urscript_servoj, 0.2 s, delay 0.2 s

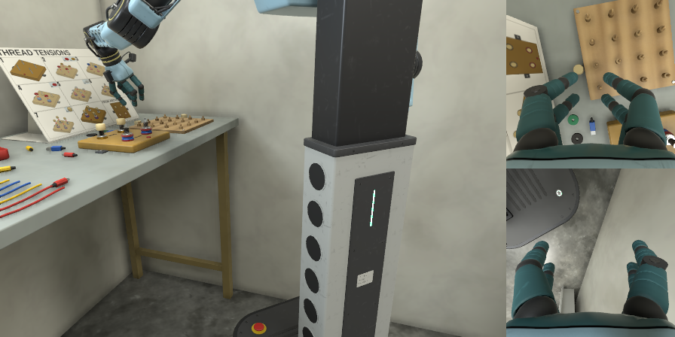R joints -11 5 -10 25 -50 -1 86, 134 -260 528, 22 -1 -98, 88 -42 20, 112, tips 19 -66 131, 19 66 131, -19 66 131, -19 -66 131. L joints 37 35 -14 56 58 -81 25, 584 376 939, 24 -35 -91, -81 -58 1, 34, tips 18 25 131, 19 -25 131, -19 -25 131, -19 25 131. Torso joints 830. Base. Camera -653 503 1076, 86 -40 -31, -42 -91 -1
servoj([-0.2006, 0.0789, -0.1717, 0.4361, -0.8811, -0.0143, 1.5058]) # right
rq_move(0) # right
set_thumb([0.019, -0.066, 0.131]) # right
set_index([0.019, 0.066, 0.131]) # right
set_middle([-0.019, 0.066, 0.131]) # right
set_ring([-0.019, -0.066, 0.131]) # right
servoj([0.6535, 0.6049, -0.2361, 0.9717, 1.0178, -1.4170, 0.4323]) # left
rq_move(178) # left
set_thumb([0.018, 0.025, 0.131]) # left
set_index([0.019, -0.025, 0.131]) # left
set_middle([-0.019, -0.025, 0.131]) # left
set_ring([-0.019, 0.025, 0.131]) # left
set_torso([0.830])
set_base([0.000, 0.000, 0.0000])

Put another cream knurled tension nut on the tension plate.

servoj([-0.1983, 0.0766, -0.1636, 0.4320, -0.8858, -0.0119, 1.5025]) # right
servoj([0.4071, 0.4512, -0.1496, 1.2691, 0.4854, -1.0093, 1.5405]) # left
rq_move(177) # left
set_thumb([0.019, 0.025, 0.131]) # left
set_ring([-0.019, 0.024, 0.131]) # left
set_base([0.000, 0.000, -0.0001])
